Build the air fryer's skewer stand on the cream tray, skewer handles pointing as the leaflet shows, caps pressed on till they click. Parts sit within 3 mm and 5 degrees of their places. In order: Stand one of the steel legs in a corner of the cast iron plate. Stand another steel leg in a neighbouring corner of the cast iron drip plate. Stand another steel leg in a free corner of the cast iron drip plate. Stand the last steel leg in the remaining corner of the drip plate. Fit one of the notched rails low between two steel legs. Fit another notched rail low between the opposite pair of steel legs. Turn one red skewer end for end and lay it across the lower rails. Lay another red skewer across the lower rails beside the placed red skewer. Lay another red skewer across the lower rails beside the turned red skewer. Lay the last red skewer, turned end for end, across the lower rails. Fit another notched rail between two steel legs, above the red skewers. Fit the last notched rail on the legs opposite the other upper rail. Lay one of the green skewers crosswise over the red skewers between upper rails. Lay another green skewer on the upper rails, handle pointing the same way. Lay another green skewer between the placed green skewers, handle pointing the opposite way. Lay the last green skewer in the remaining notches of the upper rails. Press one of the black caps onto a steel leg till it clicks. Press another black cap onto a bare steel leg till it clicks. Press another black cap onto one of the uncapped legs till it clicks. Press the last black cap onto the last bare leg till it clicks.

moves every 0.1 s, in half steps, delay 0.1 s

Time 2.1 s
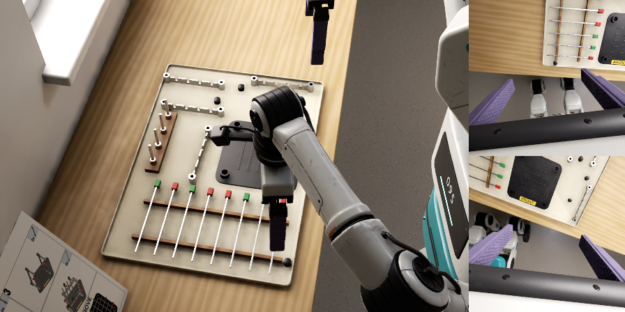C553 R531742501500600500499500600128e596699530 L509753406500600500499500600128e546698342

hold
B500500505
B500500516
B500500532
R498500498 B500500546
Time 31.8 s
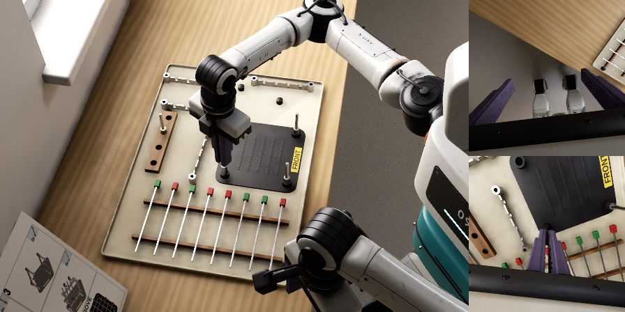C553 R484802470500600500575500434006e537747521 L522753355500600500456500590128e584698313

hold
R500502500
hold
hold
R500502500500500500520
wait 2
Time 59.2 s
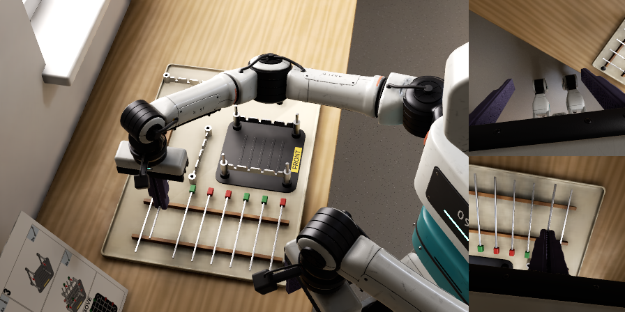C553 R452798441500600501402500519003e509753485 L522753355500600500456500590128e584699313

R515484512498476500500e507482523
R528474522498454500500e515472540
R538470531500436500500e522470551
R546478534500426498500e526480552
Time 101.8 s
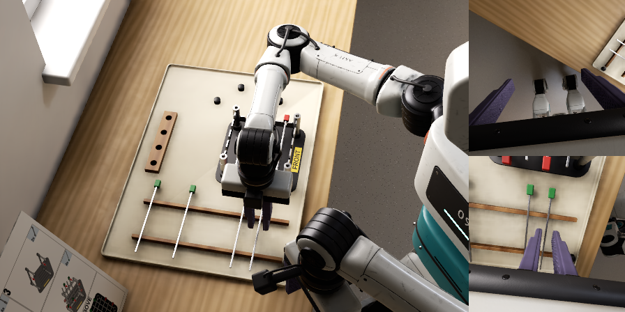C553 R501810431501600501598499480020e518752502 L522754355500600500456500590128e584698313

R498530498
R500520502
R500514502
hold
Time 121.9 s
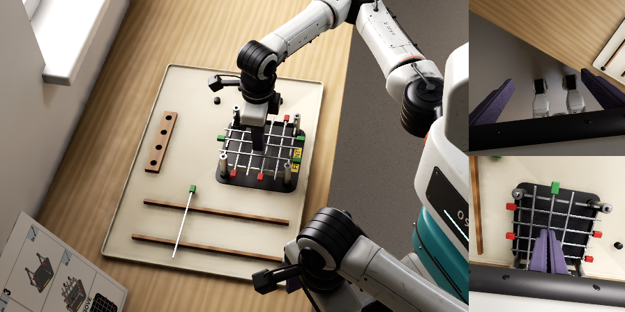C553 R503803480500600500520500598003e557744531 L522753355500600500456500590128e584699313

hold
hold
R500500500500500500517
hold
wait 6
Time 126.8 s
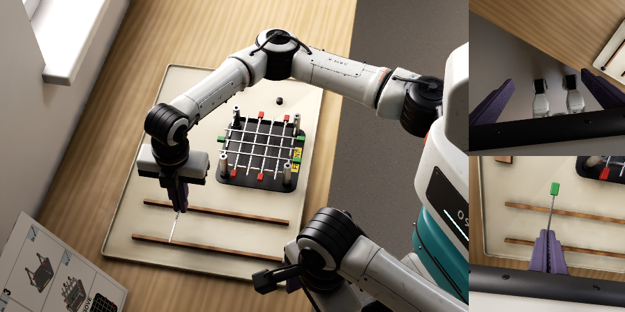C553 R462798439500600500598500480003e512744493 L522753355500600500456500590128e584699313

R500500500
hold
R505496507500494500500
R516486520500484500500
R533476542500466500500
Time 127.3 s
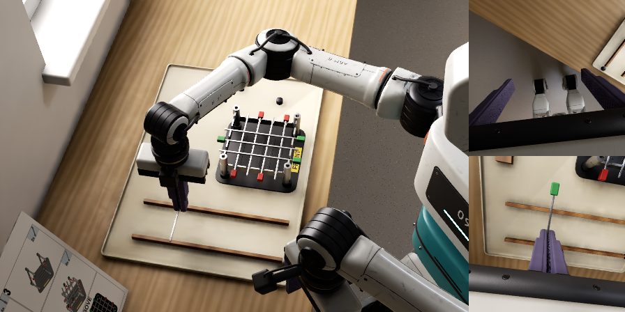C553 R463797440500600500599500484003e513744495 L522754355500600500456500590128e584699313

R552466569500446498500
R566460587500432498500
R573460594500424498500
R576468598500422498500
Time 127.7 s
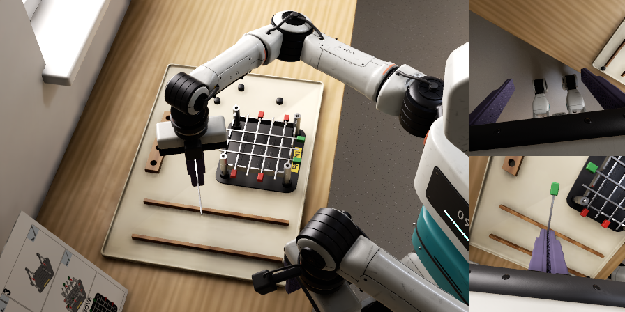C553 R475790455499600500596501527003e526743512 L522754355500600500456500590128e584699313

R574480598502422498500
R574490598502422496500
R574496598502422496500
R573500594500426498500
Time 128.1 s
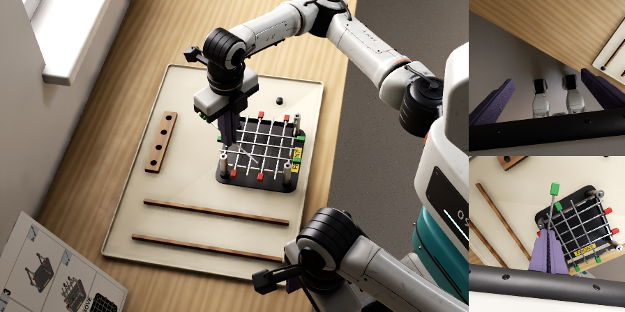C553 R491786477499600500565500576003e546744527 L522754355500600500456500590128e584699313

R568502585500432498500
R552510565500446498500
R529520540502466498500
R514520520502484498500
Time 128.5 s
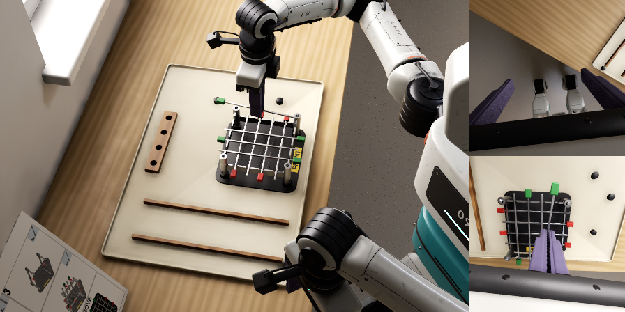C553 R504787493500600499524501597003e564744533 L522753355500600500456500590128e584699313

R505510507
hold
hold
R498516500
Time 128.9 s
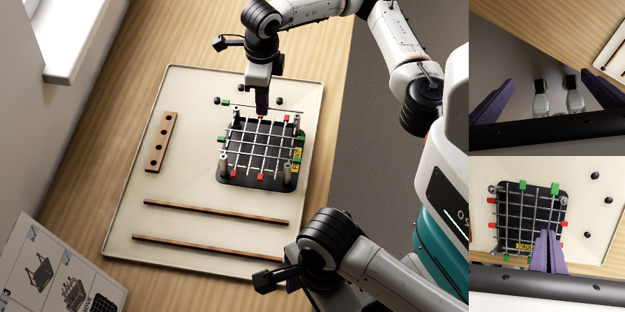C553 R505789494500600500520500598003e565744533 L522753355500600500456500590128e584699313

R498532500
R500542500
R500546500
R500540500
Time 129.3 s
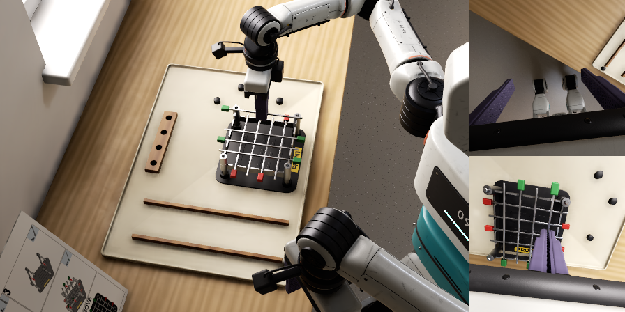C553 R505798494501600500520500598003e567744534 L522753355500600500456500590128e584699313

R500532500
R500520500
R500512500
hold
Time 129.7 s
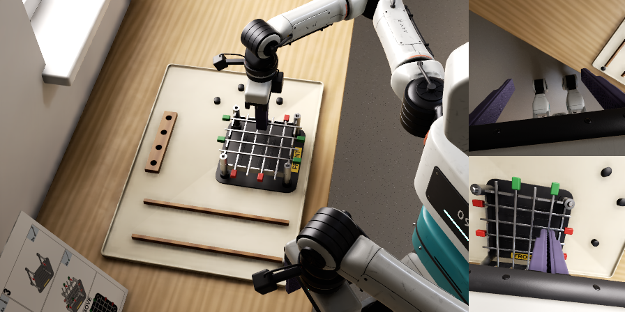C553 R505803494500600500520500598003e568743534 L522753355500600500456500590128e584699313

hold
R500500500
hold
R500500500500500500526
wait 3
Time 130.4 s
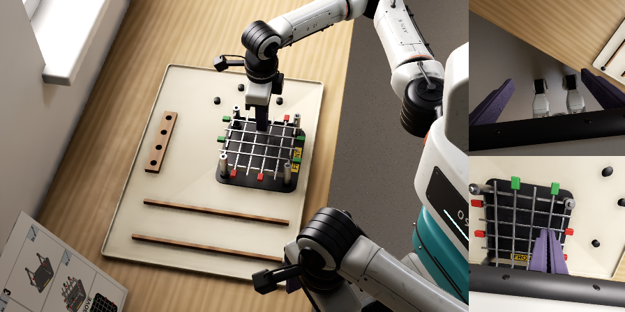C553 R505803494500600500520500598004e569743534 L522753355500600500456500590128e584699313

hold
hold
R500496500
R500476500
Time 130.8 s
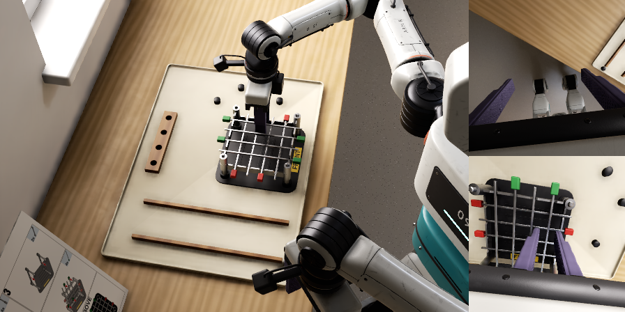C553 R505803494500600500520500598029e569743534 L522753355500600500456500590128e584699313

R501460504
R509468521500506500500
R517484542500512500500
R524494567500516500500
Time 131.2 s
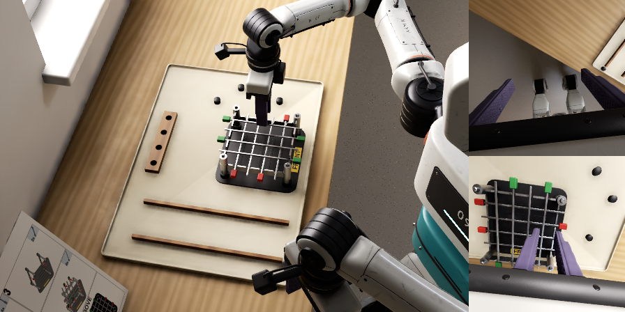C553 R507797499500600500524500597029e572743534 L522754355500600500456500590128e584699313

R530500584500522500500e566508506
R533518589500524500500
R532536585500522500500
R524552563500516498500
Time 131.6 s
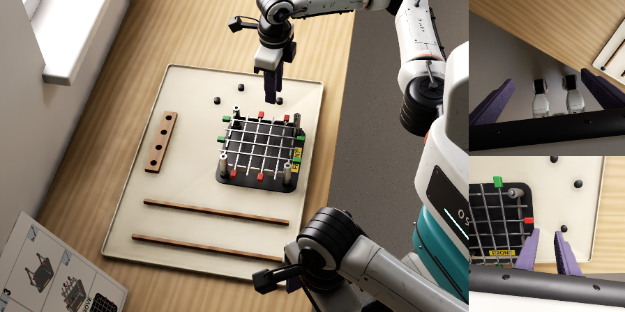C553 R515802520500600499542501591029e587744535 L522754355500600500456500590128e584698313

R515556540502510500500
R508536519
R503510506502502500500
R500500500
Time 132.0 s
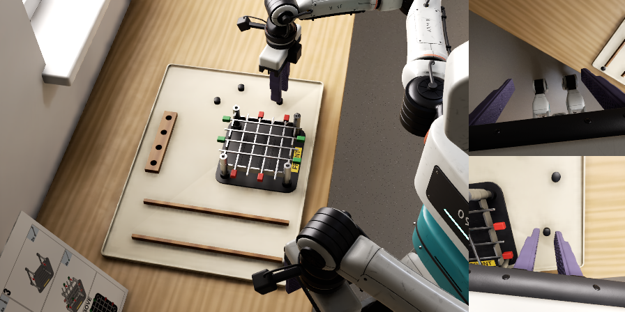C553 R516808523500600500545500590029e591744534 L522753355500600500456500590128e584698313

R498500498500500500500
hold
R500500500
R500504500
R500512500
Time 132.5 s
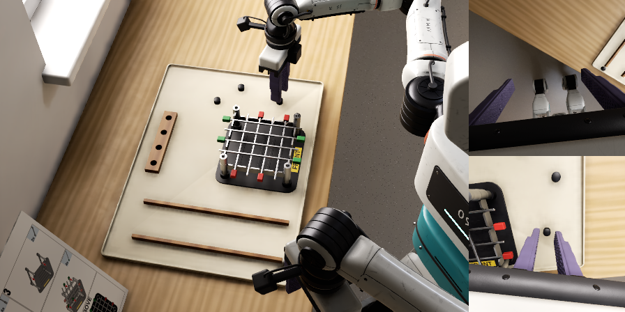C553 R516808523500600500545500590029e590744534 L522753355500600500456500590128e584698313

R500520498e502506500
R502526500e502512502
R500524500e500506500
R500518500
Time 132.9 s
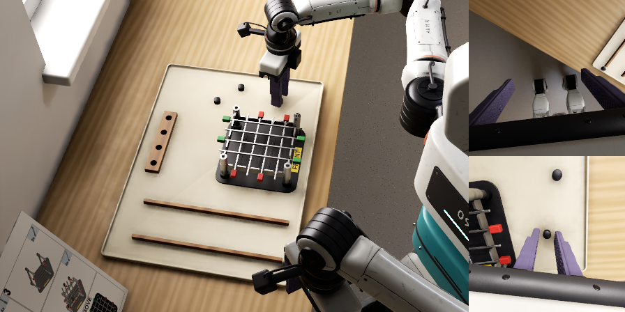C553 R516813523500600500545500590029e591745534 L522753355500600500456500590128e584698313

R500510500
R500504500
hold
hold
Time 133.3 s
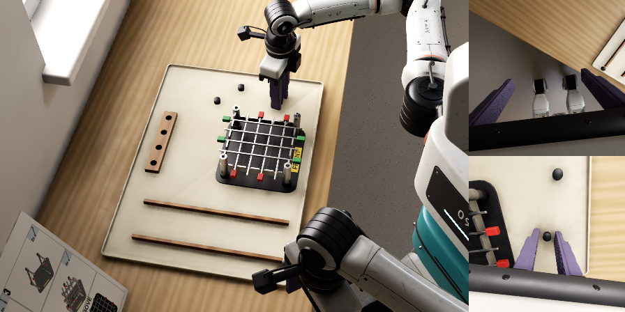C553 R516815523500600500545500590029e591745534 L522753355500600500456500590128e584698313

hold
R500500500500500500471
hold
hold
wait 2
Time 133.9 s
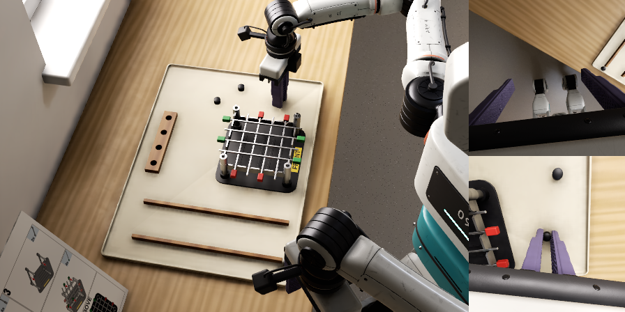C553 R516815523500600500545500590015e591745534 L522753355500600500456500590128e584698313

hold
R500486498
R501464494
R509434475
R519408446
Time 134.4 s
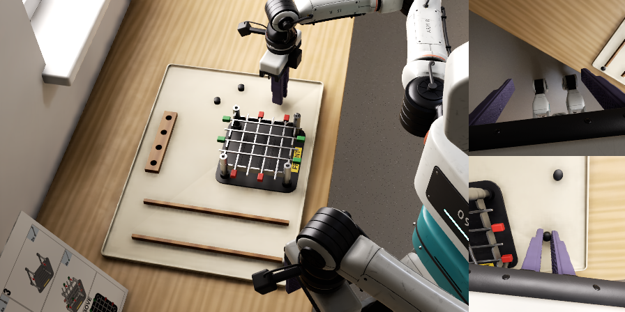C553 R517807521500600500545500590015e591744534 L522753355500600500456500590128e584698313

R526406421e496472500
R532426401e492458499
R532454407e488466499
R523482432
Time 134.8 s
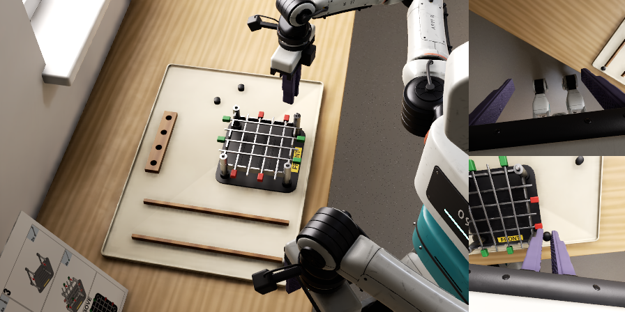C553 R523790502499600501545499589015e590737534 L522754355500600500456500590128e584698313

R513504461
R504516484
R500516496
R500508500
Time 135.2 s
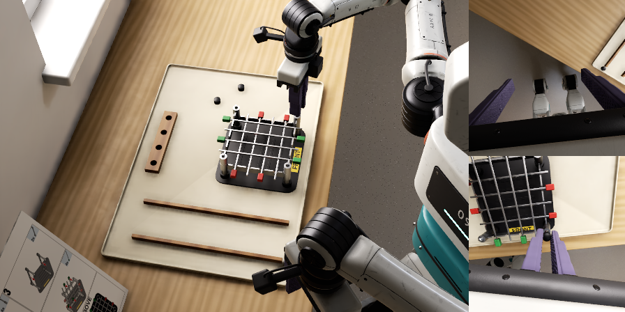C553 R525792497500600500545500589015e589737534 L522753355500600500456500590128e584698313

hold
hold
R500506500
R500512498
R500512498
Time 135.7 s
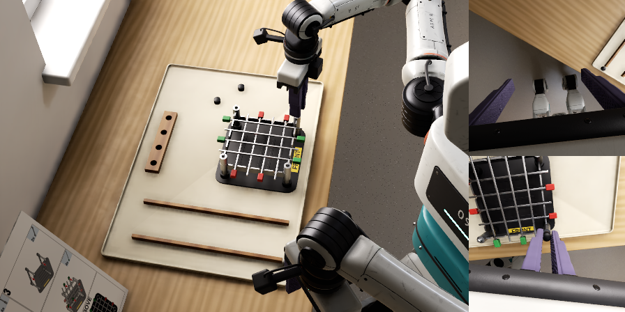C553 R525794497500600500545500589015e589736534 L522753355500600500456500590128e584698313

R500510500
hold
hold
hold
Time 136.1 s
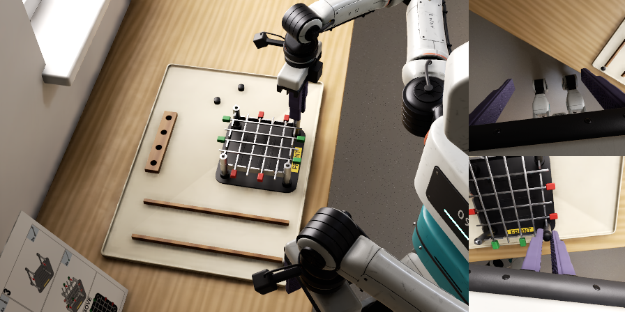C553 R525795497500600500545500590015e590736534 L522753355500600500456500590128e584698313

R500502500
R500508502
R502510502
R502510500
R500512500
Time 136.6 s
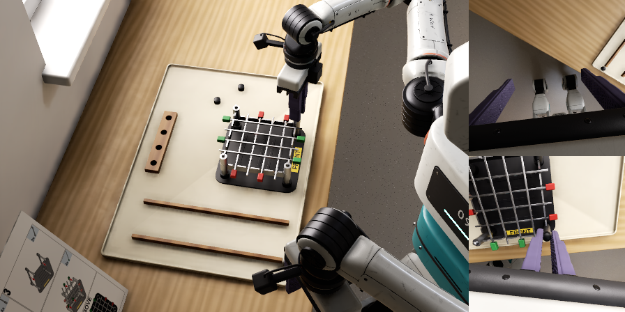C553 R525796497500600500545500589015e590736534 L523753355500600500456500590128e584698313

R500516500
R502520500
R502524500
R500500502500500500500
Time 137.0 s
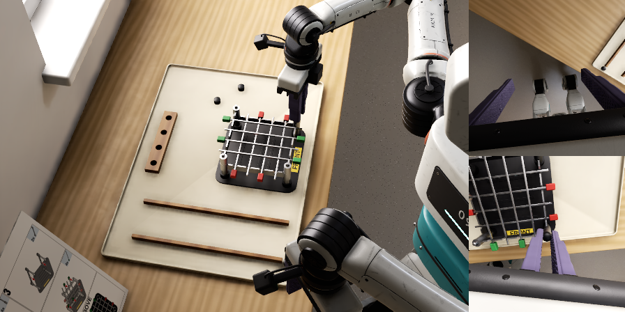C553 R525797497499600500545500589015e590736534 L523753354500600500456500590128e584698313

hold
hold
hold
hold
